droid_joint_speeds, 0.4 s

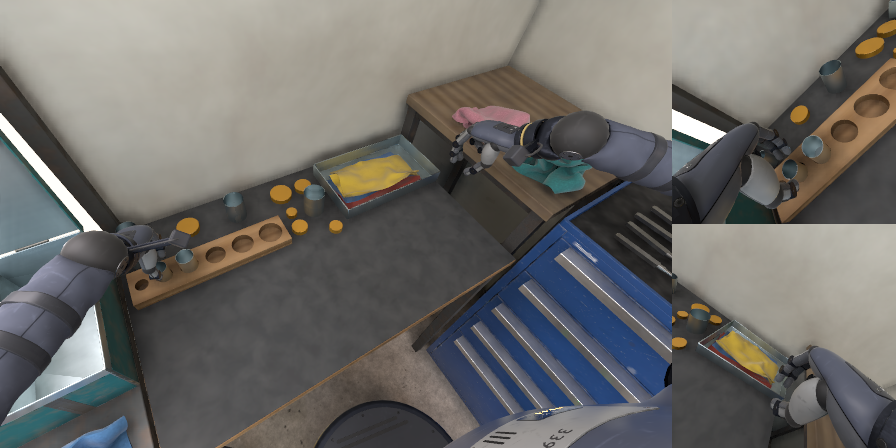R joints 74 67 -73 119 52 -59 48, 559 -252 214, 21 4 -98, 96 19 21, 23, tips 15 28 125, 24 66 126, 6 65 125, -10 40 66, -21 39 60. L joints 69 70 -84 94 60 -46 37, 580 406 74, -1 0 -100, -100 -3 1, 37, tips 15 -21 124, 24 -72 125, 7 -73 125, -10 -40 66, -22 -39 60. Torso joints 687. Base. Camera 170 213 665, 55 -26 -80, -33 -94 8

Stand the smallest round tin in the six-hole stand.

[0.00, 0.00, 0.00, 0.00, 0.00, 0.00, 0.00, 0.76, 0.000, 0.000, 0.000, 0.000, 0.000, 0.000, 0.000, 0.000, 0.000, 0.000, 0.000, 0.000, 0.000, 0.000, 0.000, 0.03, 0.00, 0.01, 0.00, 0.03, -0.01, -0.12, 0.62, 0.000, 0.000, 0.000, 0.000, 0.000, 0.000, 0.000, 0.000, 0.000, 0.000, 0.000, 0.000, 0.000, 0.000, 0.000, 0.000, 0.000, 0.000, 0.000]
